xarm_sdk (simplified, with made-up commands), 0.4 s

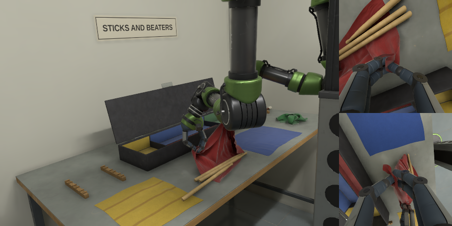R 390 -170 976, 0 0 -100, -98 20 1, 0, tips 0 -7 145, 12 3 147, -12 2 146. L 416 65 884, 0 0 -100, 56 83 0, 0, tips 0 -7 139, 12 -15 144, -12 -15 145. Base. Camera -289 822 1295, 72 -65 -24, -68 -73 -8
right.set_servo_cartesian([389.7, -169.8, 976.2, 179.7, 0.1, -101.7])
right.set_gripper_position(0)
right.move_thumb(0.0, -7.3, 145.3)
right.move_index(11.5, 2.6, 147.0)
right.move_middle(-11.5, 2.2, 146.4)
left.set_servo_cartesian([416.5, 64.7, 884.2, -179.9, -0.2, 145.7])
left.set_gripper_position(0)
left.move_thumb(0.0, -7.1, 138.8)
left.move_index(11.5, -14.9, 144.1)
left.move_middle(-11.5, -14.9, 145.3)
base.move(0.0, 0.0, 0.0)

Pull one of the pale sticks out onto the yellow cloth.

right.set_servo_cartesian([409.2, -179.9, 950.9, 180.0, 0.3, -100.9])
right.move_thumb(0.0, 21.5, 127.0)
right.move_index(11.5, -21.6, 132.5)
right.move_middle(-11.5, -20.4, 133.0)
left.set_servo_cartesian([431.7, 56.1, 868.8, -180.0, -0.1, 152.9])
left.move_thumb(0.0, -21.3, 128.5)
left.move_index(11.5, 0.0, 137.7)
left.move_middle(-11.5, 4.2, 136.6)
base.move(-0.1, 0.0, 0.0)
